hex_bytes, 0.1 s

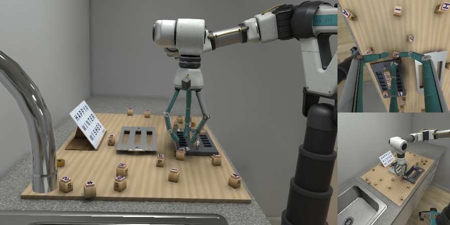R 62 277 803, 1 100 0, -78 0 62, 37, tips 0 -25 199, 21 13 199, -21 12 199. Base. Camera 360, 1 25 97, 100 -5 0

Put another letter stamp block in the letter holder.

90B7718088017FF865CAA800800800800800800800800800800800800
